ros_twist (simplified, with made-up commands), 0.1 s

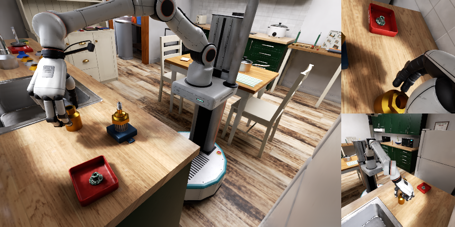R 778 -93 70, -14 -13 -98, 70 69 -19, 68, tips 21 23 176, 33 112 178, 9 113 177, -14 57 92, -30 56 83. Base. Camera 946 528 449, -65 -53 -55, -67 74 7

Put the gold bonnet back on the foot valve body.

twist: {linear: {x: -0.004, y: 0.000, z: -0.051}, angular: {x: 0.00, y: 0.00, z: 0.00}}
gripper: {position: 0.063}
thumb: {thumb_x: 0.000, thumb_y: 0.021, thumb_z: -0.002}
index: {index_x: 0.000, index_y: -0.027, index_z: 0.000}
middle: {middle_x: 0.000, middle_y: -0.021, middle_z: 0.001}
ring: {ring_x: 0.000, ring_y: 0.000, ring_z: 0.000}
little: {little_x: 0.000, little_y: 0.000, little_z: 0.000}
cmd_vel: {linear: {x: 0.000, y: 0.000}, angular: {z: 0.00}}
